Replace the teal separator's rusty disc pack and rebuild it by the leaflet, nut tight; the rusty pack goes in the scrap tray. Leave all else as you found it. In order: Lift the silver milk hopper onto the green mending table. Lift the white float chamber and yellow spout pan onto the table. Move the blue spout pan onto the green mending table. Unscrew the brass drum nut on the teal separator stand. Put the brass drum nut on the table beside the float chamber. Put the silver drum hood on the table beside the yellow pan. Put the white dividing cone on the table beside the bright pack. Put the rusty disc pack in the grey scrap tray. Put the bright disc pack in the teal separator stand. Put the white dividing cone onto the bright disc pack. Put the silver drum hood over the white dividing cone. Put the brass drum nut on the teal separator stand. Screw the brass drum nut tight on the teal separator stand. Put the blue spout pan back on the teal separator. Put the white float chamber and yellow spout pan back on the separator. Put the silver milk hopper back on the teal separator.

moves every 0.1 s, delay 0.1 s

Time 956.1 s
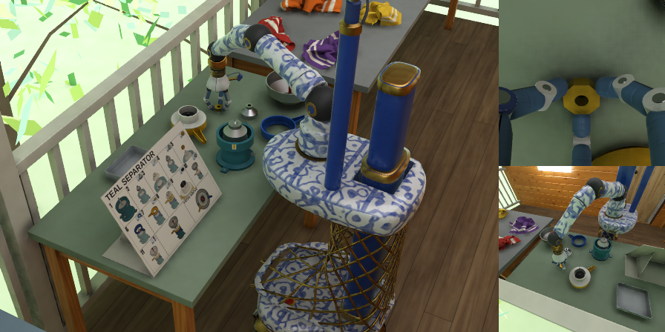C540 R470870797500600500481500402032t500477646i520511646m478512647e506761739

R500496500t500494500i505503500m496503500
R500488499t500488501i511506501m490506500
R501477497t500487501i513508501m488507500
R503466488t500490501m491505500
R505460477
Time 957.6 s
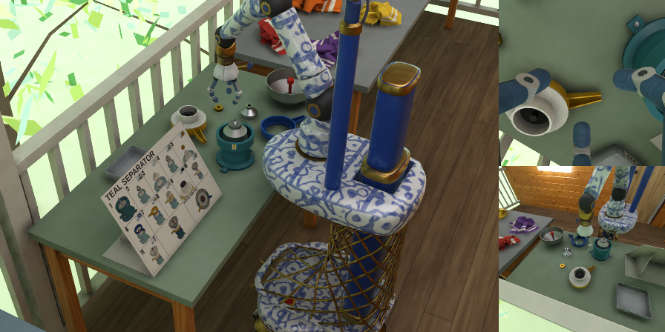C540 R480829750500600501481501402063t500460646i534520646m466520646e522710702

R512481447
R512485448
R511492452
R509499460
R505509475
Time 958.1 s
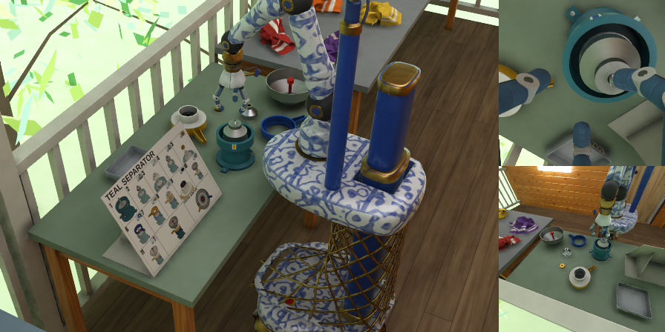C540 R485821724500600501481501402063t500460646i534520646m466520646e535702688

R502518488
R500523497
R500522500
R501518500500500500500
R501514500
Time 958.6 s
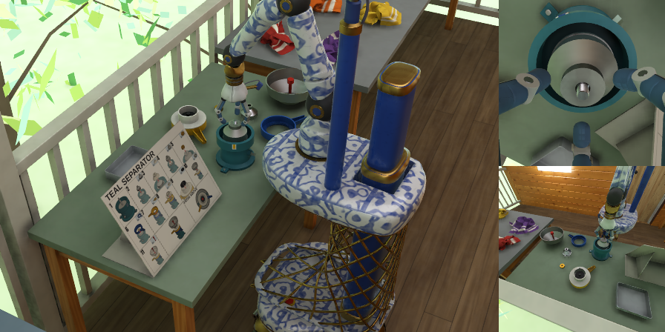C540 R486831719500600500481500402063t500460646i534520646m466520646e528704691

R500507500
R500502500
hold
hold
Rt500502500i498499500m502499500
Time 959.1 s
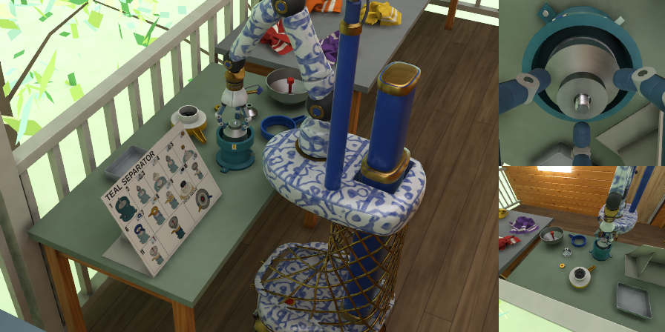C540 R486834719500600500481500402063t500460646i534520646m466520646e527705691

Rt500508500i493496500m507496500
Rt500512500i490494500m510494500
Rt500512500i490494500m510494500
hold
Rt500505498i493496497m508496497
Rt500514494i481489491m519489491
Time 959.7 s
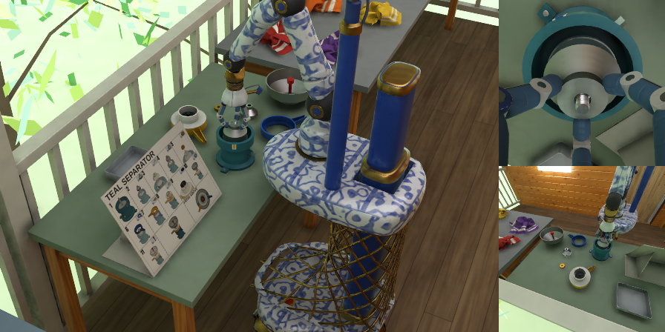C540 R486834719500600500481500402042t500472647i525515647m474515647e527705691

Rt500523488i471483482m530483482
R500498500t500524488i471483482m530483482
R500490500i471484483
R500481500t500522490m528485484
R500473500
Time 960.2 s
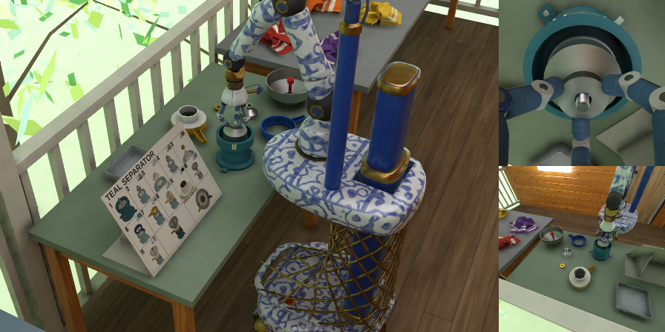C540 R486831719500600500481500402037t500475645i524514645m477512645e530704690

R500470500
R500469500
R499470500t500521490m529486484
R492474501
R482481504
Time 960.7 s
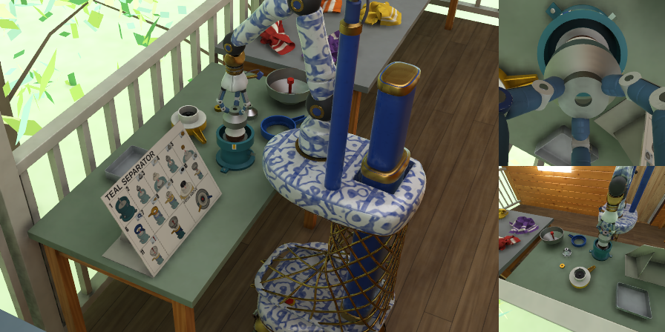C540 R486815719500600500481500402037t500475645i524514645m476512645e539700685

R468492507
R456503510
R451513511
R452520511e455521514
R454525510m529487483
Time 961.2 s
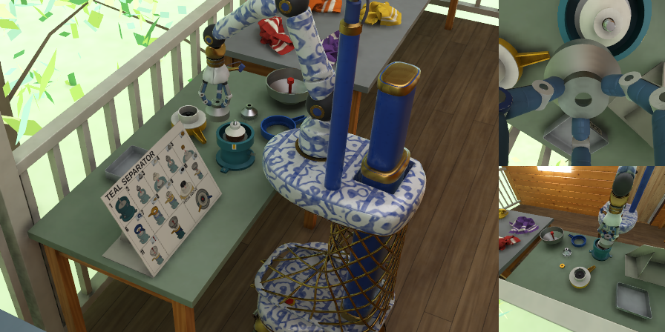C540 R466816724501600500481500402037t500475645i524514645m476512645e522707691

R456529509501500501500
R460535509
R464539509
R469543508
R475547506
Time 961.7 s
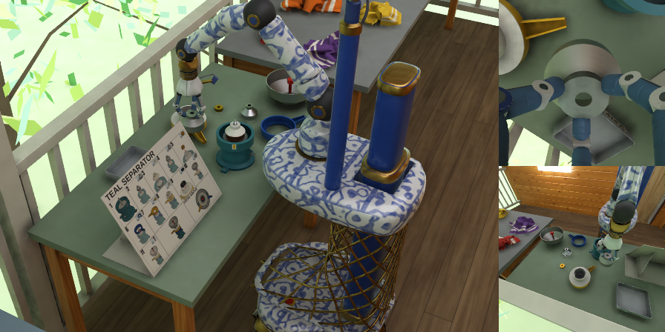C540 R445833729501600500481500402037t500475645i524513646m477513645e501724699

R484548504
R491545502
R497535501501500501500i470484482m529487484
R499526501
R501517500
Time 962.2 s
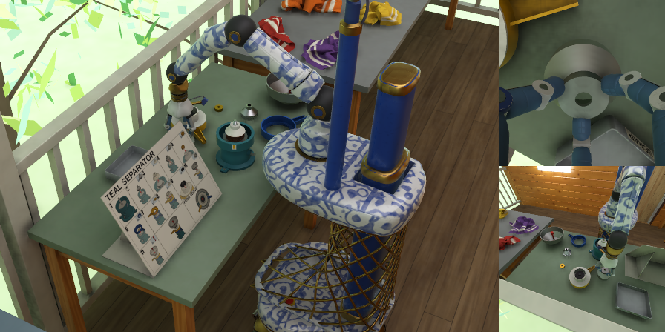C540 R438856730500600500481500402037t500475645i524513645m477513645e491737703

R501512500
hold
R500501500
hold
hold
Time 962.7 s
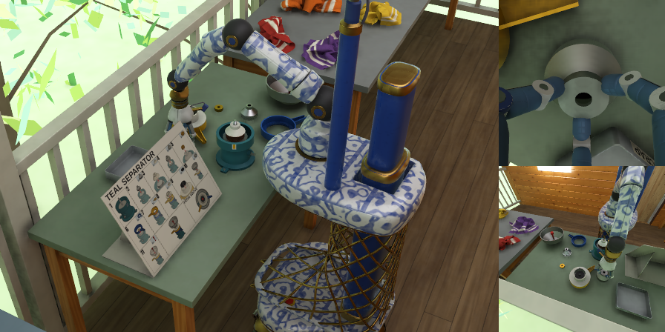C540 R438860730500600500481500402037t500475645i524513645m477513645e490739703

Rt500511496i484492493m516493493
Rt500501500i499500500m501500500
Rt500499500i501500500m499500500
R501500500t500499500i501501500m499501500
Rt500498500i501501500m499501500
R500497500t500498500i501501500m499501500
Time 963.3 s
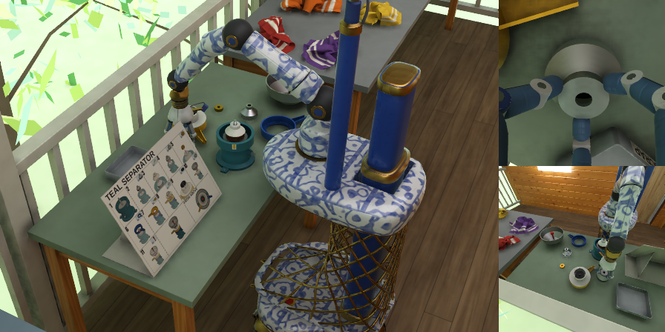C540 R438860730500600500481500402042t500472646i527515646m475514646e490739703

R500489500t500491500i506504500m493504500
R502479499
R510469498t500493501i504503501
R519463496m497502501
R529461494e527464488
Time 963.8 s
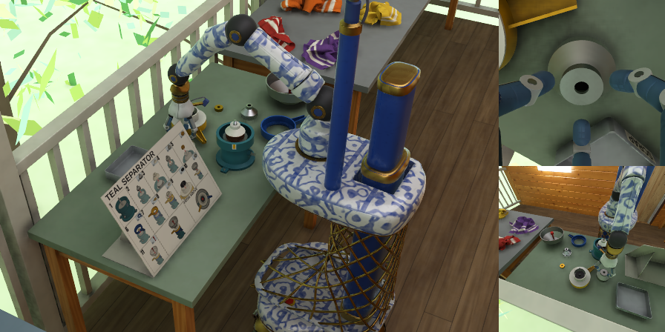C540 R441850729500600500481500402058t500463646i532518646m468518646e497729701

R536462492e532464486
R541465491499500499500e536465487
R544467490
R545470490
R546472490
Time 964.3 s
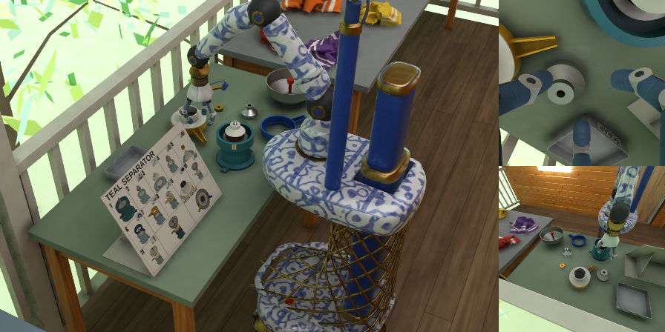C540 R461831725499600501481500402059t500462647i532519647m467519647e517710694

R547476489
R547481489499500499500
R540491491
R529502494
R516514497
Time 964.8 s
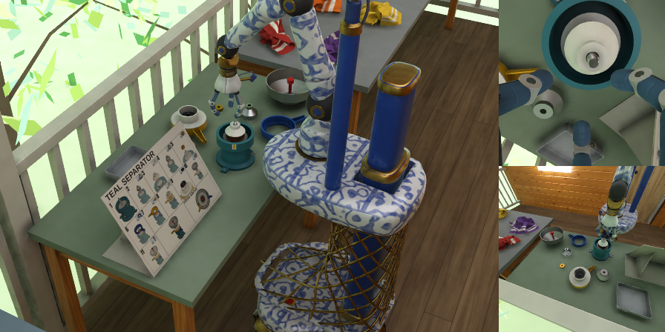C540 R484821719499600500481500402059t500462647i532519647m467519647e535702687

R506522499
R501524500
R500521501
R500517500
R500513500
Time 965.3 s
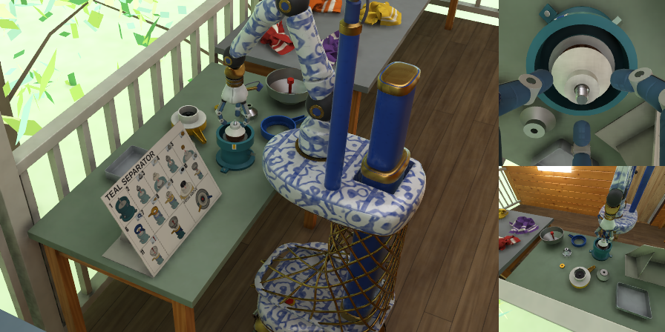C540 R487832719500600500481500402059t500462647i532519647m467519647e528705691

R500507500
hold
hold
Rt500503500i497498500m503498500
Rt500509500i492496500m508496500
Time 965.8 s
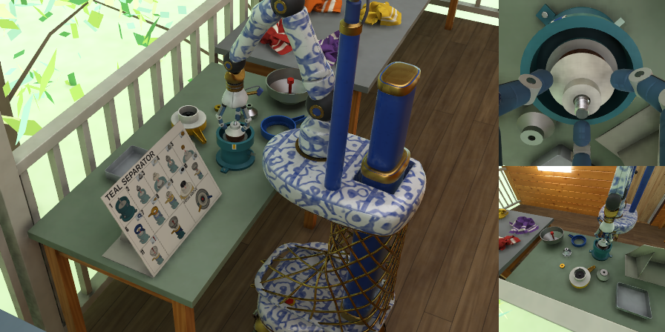C540 R487835719500600500481500402058t500463647i532518647m467519647e526705692

Rt500512500i489494500m511494500
Rt500512500i489494500m511494500
Rt500512500i489494500m511493500
Rt500503499i496497498m504497498
Rt500507497i490494495m510494495
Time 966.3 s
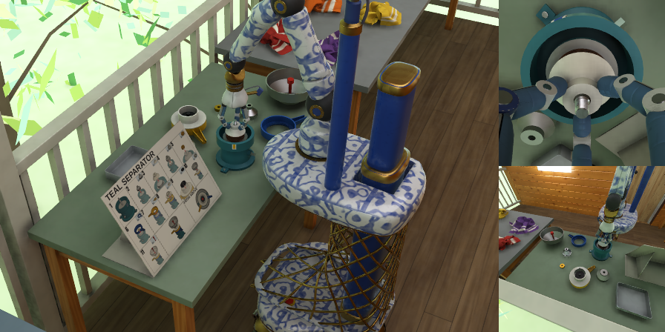C540 R487835719500600500481500402032t500477647i520512648m479512648e526705692

Rt500513493i483490490m518490490
R500499500t500516492i480489489m520489489
R500490500i481489490m519489490
R500480500
R501473500t500514494
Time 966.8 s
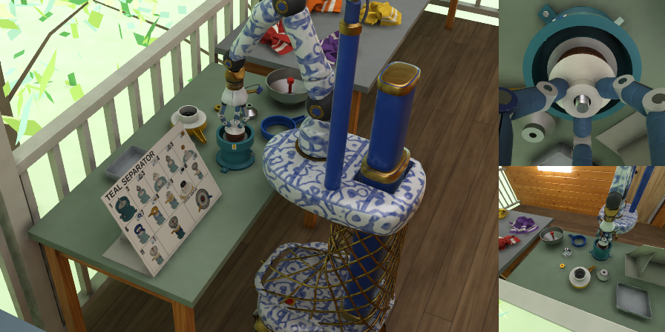C540 R486831719500600500481500402029t500478646i519511646m480512646e529704690

R500471501
R499475506
R499481513
R497492527
R495503539
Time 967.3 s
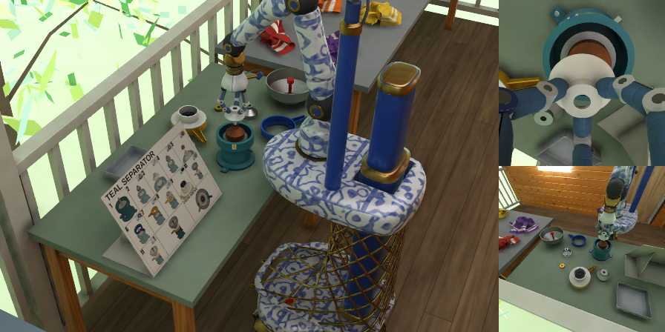C540 R486819725500600500481500402029t500478646i519511646m480512646e535702689

R495514546
R495521548
R495526547
R495530545
R496534542e476526532
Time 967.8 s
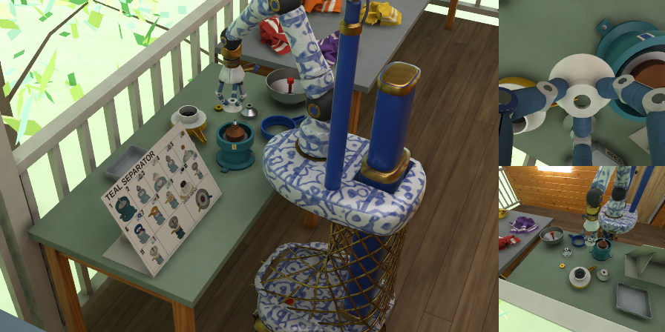C540 R483831750501600499481499402029t500478646i519511646m480512646e522711705

R496537539
R496541535502500500500
R497544530
R498545521
R498543512
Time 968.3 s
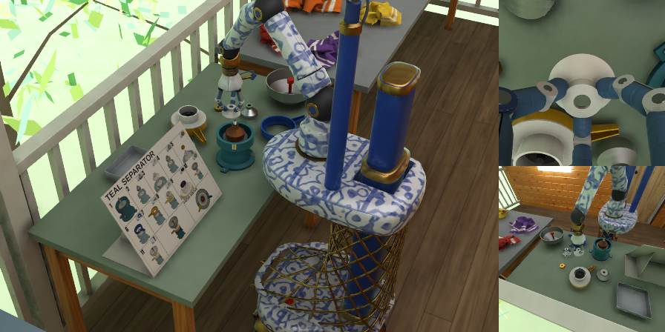C540 R482853766501600499481499402029t500478646i519511646m480512646e512728722

R499535505
R500526501
R500517500
R500512500
hold
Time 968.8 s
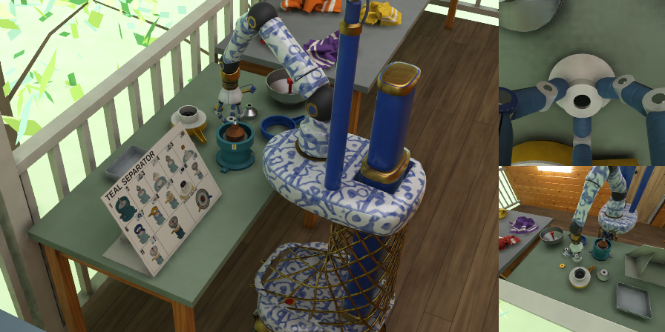C540 R482866768500600500481500402029t500478646i519511646m480512646e509737728

hold
R500500499
hold
Rt500511495i486491493m514491493
R500500500t500504499i495497498m505497498
Rt500499500i501500500m499500500
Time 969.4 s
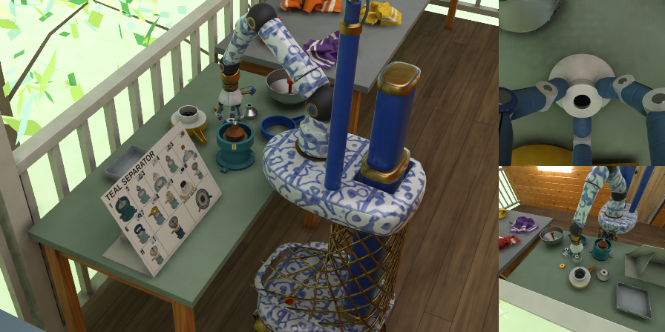C540 R482867768500600500481500402030t500477646i520511646m480512646e509737728

Rt500499500i501501500m499501500
Rt500498500i501501500m499501500
Rt500498500i502501500m499501500
R500498500t500494500i505503500m495503500
R500489500t500492500i507504500m493504500
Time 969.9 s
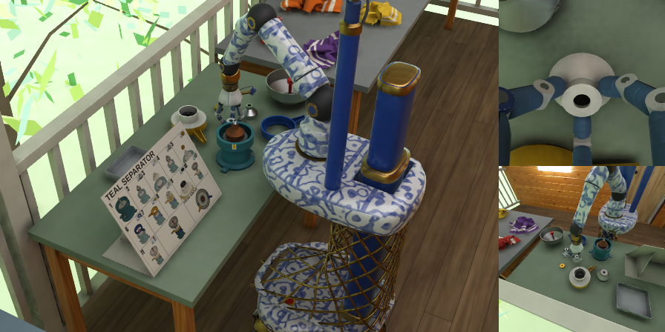C540 R482867768500600500481500402037t500474646i523513646m477514646e509737728

R500479499m494503500
R501467495e507478485
R501459491e510472479
R502456481e513468474
R503458472e514467470
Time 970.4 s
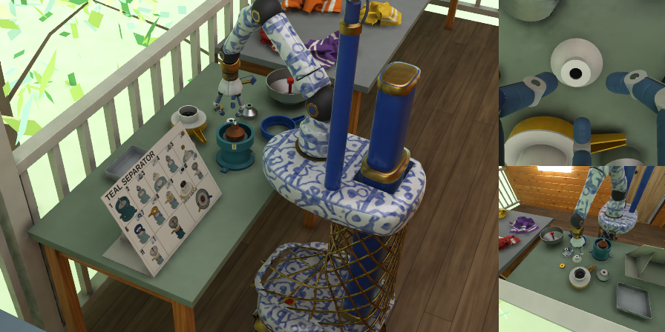C540 R482849763500600501481501402050t500467646i528517646m471517646e514724719

R504462465499500500500e515469468
R504466461
R504469458
R505472456
R505475455
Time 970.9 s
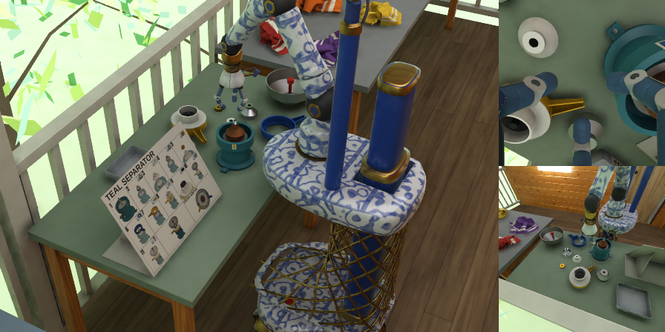C540 R484831743500600501481501402050t500467646i528517646m471517646e524709701

R505477454
R505481455
R504486459
R503496469
R502506481
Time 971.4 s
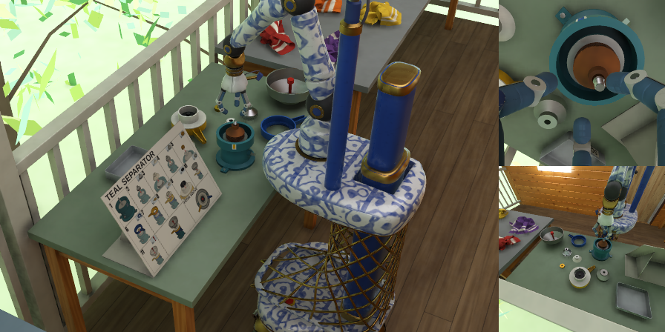C540 R487822721500600501481501402050t500467646i528517646m471517646e534702687

R501515492
R500521498
R499522500
R500520500
R501516500
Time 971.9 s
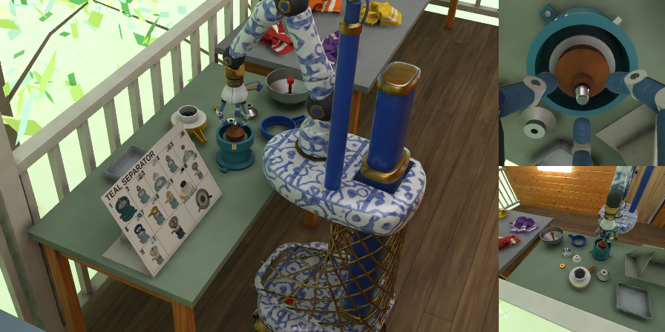C540 R487832719501600500481500402050t500467646i528517646m471517646e528705691

R500512500
R500507500
hold
hold
hold
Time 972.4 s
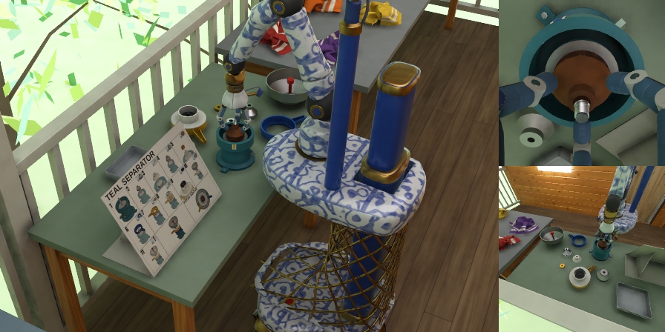C540 R487836719500600500481500402050t500467646i528517646m471517646e525706692

Rt500505500i496497500m504497500
Rt500510500i491495500m509495500
Rt500511500i490494500m510494500
Rt500511500i490494500m510494500
Rt500511500i490494500m510494500
Rt500505498i493496497m507496497
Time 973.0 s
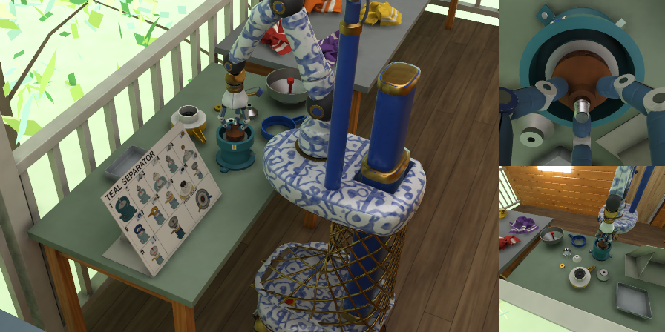C540 R487836719500600500481500402026t500480646i518510647m481511647e525706692

Rt500510495i486492492m515491491
Rt500514492i482489488m520488487
R500494500t500513493i483490489m519489488
R500484500
R500475500t500515492i481489488m521488487
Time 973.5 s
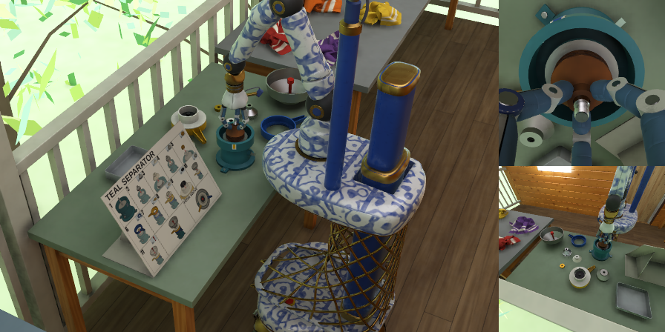C540 R487835719501600500481500402019t500483645i515508645m483509646e527705691

R500469500t500517490i478488485m523487484
R500463500t500519489i476486483m526485482
R500463500
R498468499
R492475498
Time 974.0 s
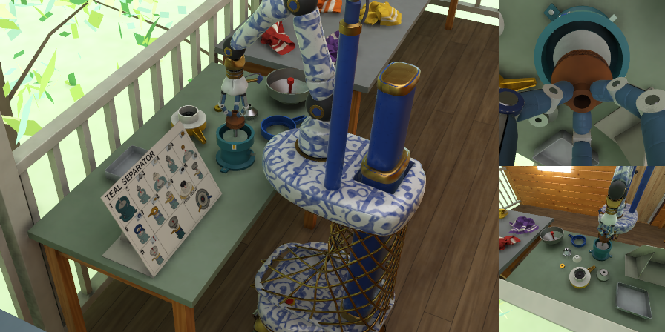C540 R486819719500600501481501402019t500483645i515508645m484509646e538701685

R480483496
R467497494
R456506492
R451509491
R450510491
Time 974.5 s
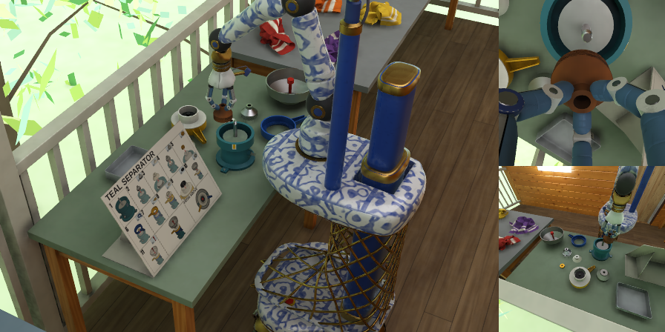C540 R471815716501600500481500402019t500483645i515508645m484509645e527704687

R449513491e460519503
R449515490
R450516490
R451517491
R451518492
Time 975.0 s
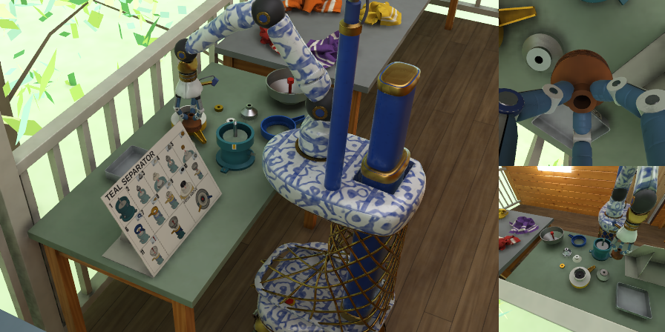C540 R444823711501600500481500402019t500483645i515508645m484509645e506716689

R451520491
R452521491
R452523491501499501500m524484483
R453525491
R458527492
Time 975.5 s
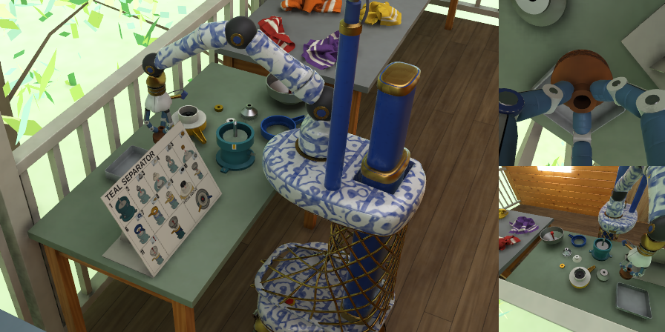C540 R418834707502600500481500402019t500483645i515508645m484509646e487737689

R464529493
R474527495
R487522498
R496514500
R500506501
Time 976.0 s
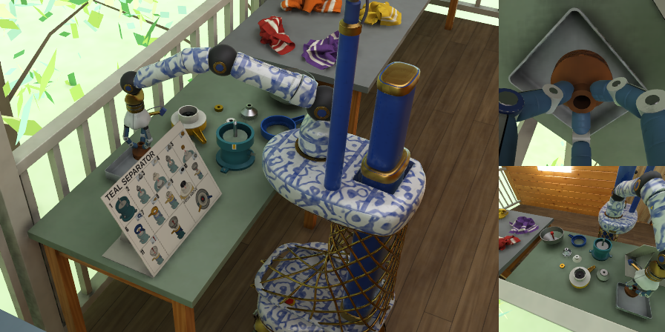C540 R405848704501600500481500402019t500483645i515508645m484509646e478754689

hold
hold
R500499500
R500505500
R500515500
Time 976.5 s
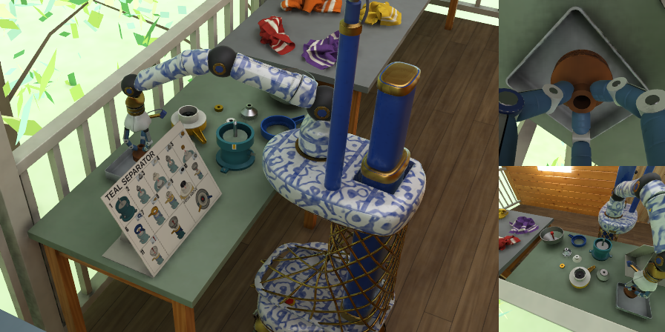C540 R405849704500600500481500402019t500483645i515508645m484509646e478754689

R500521500
R500520500
R500517500
R500513500m525486482
R500508500
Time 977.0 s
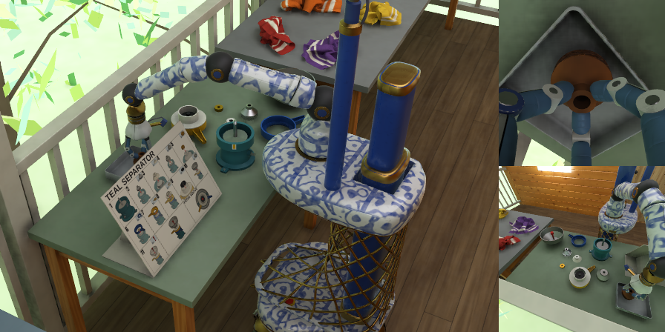C540 R405859704501600500481500402019t500483645i515508645m484509646e476761689

hold
R501500500
hold
R500499500
Rt500510495i487492493m513492493
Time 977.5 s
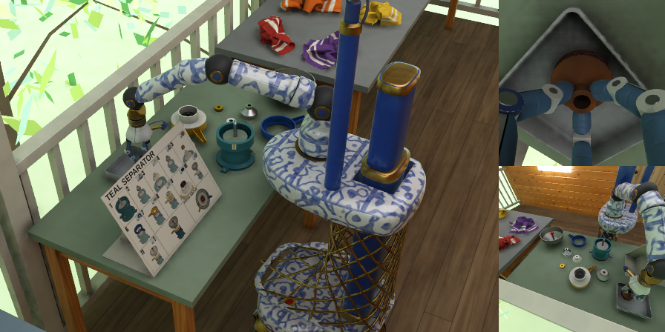C540 R405861704500600500481500402018t500483645i515508645m484509645e476761689

Rt500501500i499500500m501500500
Rt500499500i501501500m499500500
R500498500t500499500i501501500m499501500
Rt500498499i501501499m499500499
Rt500498499i502501499m498501499
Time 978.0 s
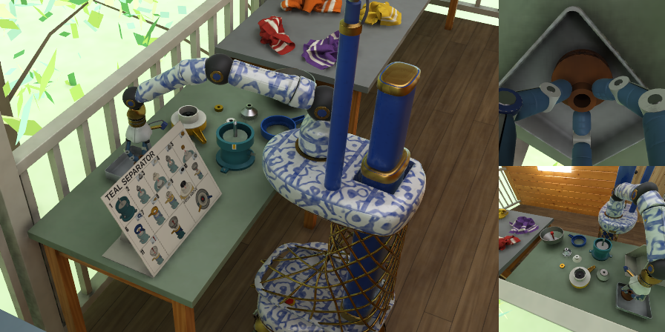C540 R405861704500600500481500402024t500481645i517510646m482510646e476761689

R501493500t500490500i509505500m492505500
R501484500t500490501i509505501m492505501
R505477504
R512475511t500496501
R522477521e515467506
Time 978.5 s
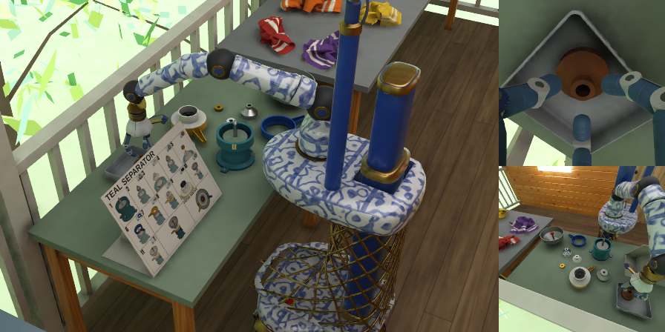C540 R407852706500600500481500402043t500470646i526515646m474515646e479753690

R533482529
R539487534
R541491537
R541494537
R541496536
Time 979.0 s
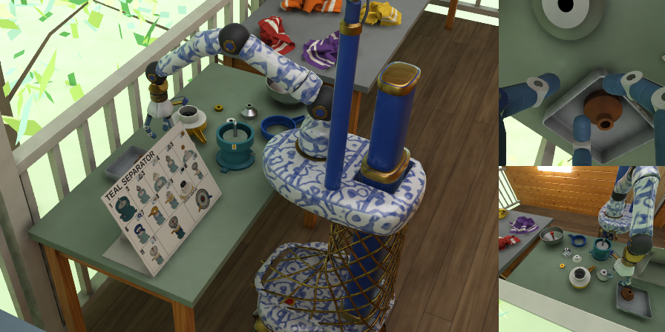C540 R426846723500600500481500402045t500469646i526515646m474515646e490736698

R542498536
R542499536
R541499537
R541500537
R541501537e518492516
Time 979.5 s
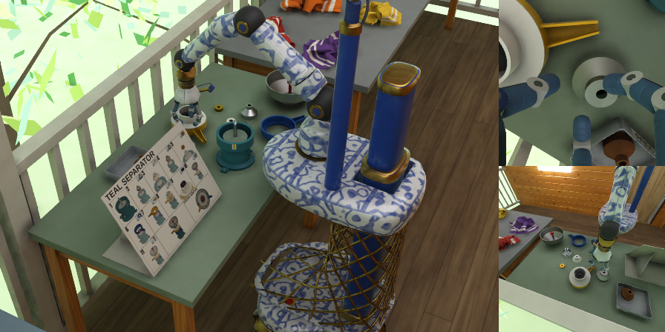C540 R449845743500600500482500402045t500469646i526515646m474515646e501728709

R541501536
R541501535
R541502536
R541503536
R541503536
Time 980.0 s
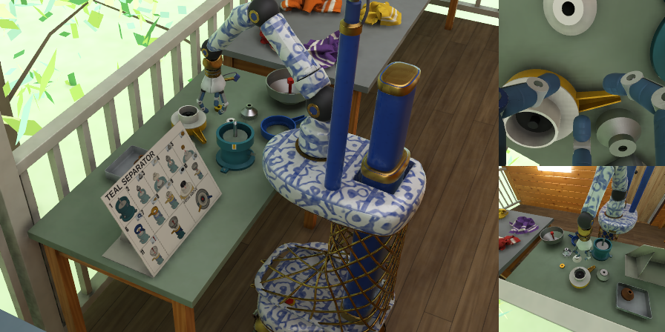C540 R471846762500600500482500402045t500469646i526515646m474515646e512726719

R541503536
R541503536
R540503535
R538503534
R532503528e512506514
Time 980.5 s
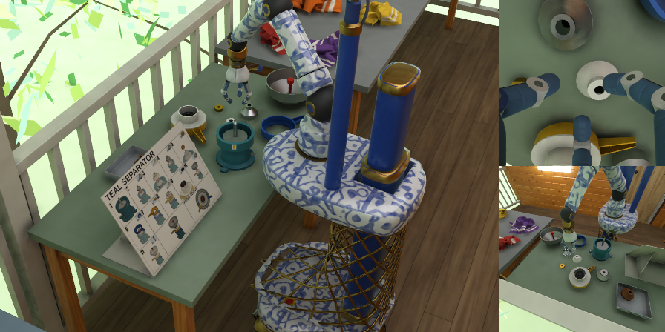C540 R492848781500600500482500402045t500469646i526515646m474515646e523728730

R523502521
R514502512
hold
R501500501
hold
